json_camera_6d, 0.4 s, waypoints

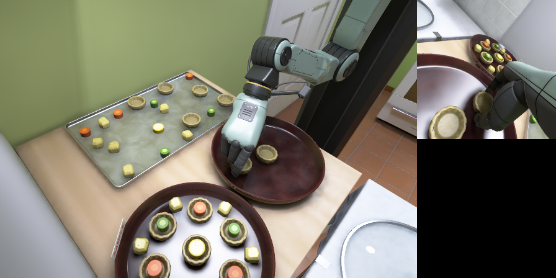R 82 57 626, -8 72 69, -45 59 -67, 31, tips 20 21 149, 19 90 150, 8 52 81, -13 50 71. Base. Camera 511, 7 -70 -71
{"arm": {"position": [0.082, 0.057, 0.626], "rotation": [0.891, 0.363, -0.273, -0.447, 0.591, -0.672], "gripper": 0.031, "thumb": [0.020, 0.021, 0.149], "index": [0.019, 0.090, 0.150], "middle": [0.008, 0.052, 0.081], "ring": [-0.013, 0.050, 0.071]}, "base": [0.000, 0.000, 0.000]}

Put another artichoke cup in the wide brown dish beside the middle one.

{"arm": {"position": [0.081, 0.057, 0.625], "rotation": [0.890, 0.365, -0.271, -0.447, 0.589, -0.674], "gripper": 0.034, "thumb": [0.019, 0.018, 0.149], "index": [0.019, 0.093, 0.150], "middle": [0.008, 0.052, 0.081], "ring": [-0.013, 0.049, 0.072]}, "base": [0.000, 0.000, 0.000]}
